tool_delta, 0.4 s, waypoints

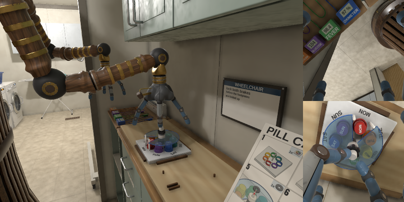R 31 305 782, 0 100 0, 6 0 100, 20, tips 0 -20 178, 116 0 177, 1 20 178, -123 0 175. L -293 257 1176, 0 100 0, 43 0 -90, 195, tips 0 110 179, 110 0 179, 0 -110 179, -110 0 179. Base. Camera 457, -1 25 97, 100 3 0

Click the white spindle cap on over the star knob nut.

R539481488500500500509t500496500i526500484m499505501r479500485 L499500500500500500500 B500500500
